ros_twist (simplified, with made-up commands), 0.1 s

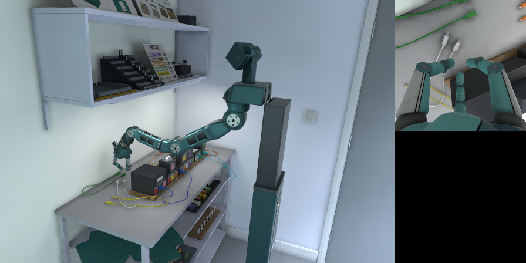R 699 69 959, 9 -24 -97, -78 -62 9, 28, tips 0 -22 152, 20 11 152, -20 11 152. Base. Camera -293 1303 1671, 38 -87 -30, -91 -41 4

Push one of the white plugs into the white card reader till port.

twist: {linear: {x: 0.001, y: -0.001, z: -0.093}, angular: {x: 0.00, y: 0.00, z: 0.00}}
gripper: {position: 0.028}
thumb: {thumb_x: 0.000, thumb_y: 0.000, thumb_z: 0.000}
index: {index_x: 0.000, index_y: 0.000, index_z: 0.000}
middle: {middle_x: 0.000, middle_y: 0.000, middle_z: 0.000}
cmd_vel: {linear: {x: 0.000, y: 0.000}, angular: {z: 0.00}}
